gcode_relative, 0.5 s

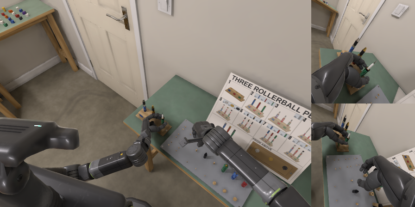R 430 -281 103, 0 0 -100, 93 37 0, 25, tips 15 27 124, 23 67 125, 6 67 126, -10 40 66, -21 39 59. L 510 -101 60, 72 -61 -32, -65 -76 0, 30, tips 15 -24 124, 24 -69 125, 6 -70 126, -10 -40 66, -21 -39 60. Base. Camera 17 -259 868, 57 21 -79, 29 -96 -5

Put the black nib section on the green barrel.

T1 G91 G1 X-17.3 Y-37.0 Z-27.2 A0.0 B-0.1 C19.3 S25.7
T2 G91 G1 X-0.4 Y0.0 Z0.2
